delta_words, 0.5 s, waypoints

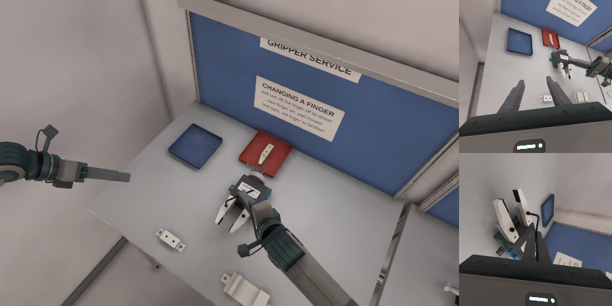R 35 806 414, -35 49 80, -20 -87 45, 4. L -316 701 424, 64 71 29, 75 -50 -44, 60. Base. Camera 906, -1 81 58, 100 1 0

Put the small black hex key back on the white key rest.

R up 35 away 2 ccw 1 close 4 L left 1 down 1 away 1 tipaway 0 B500500501
